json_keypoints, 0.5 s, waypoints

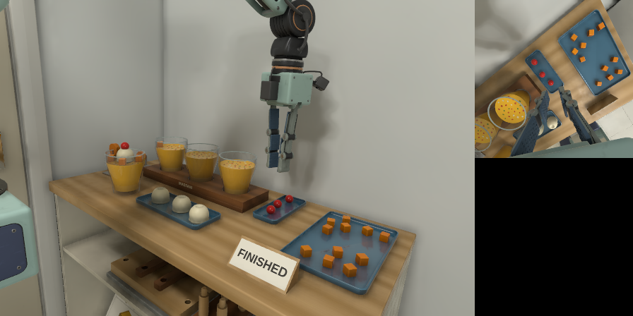R 556 -130 136, 0 1 -100, -35 -94 0, 26. Base. Camera -2 -446 298, 77 59 -25, 62 -78 6
{"arm": {"points": [556.3, -130.3, 255.9, 564.0, -108.1, 136.0, 547.9, -151.2, 135.8]}, "base": [0.0, 0.0, 0.000]}

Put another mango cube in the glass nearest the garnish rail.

{"arm": {"points": [555.4, -252.0, 188.6, 560.3, -229.3, 68.6, 550.6, -274.2, 68.5]}, "base": [0.0, 0.2, 0.000]}
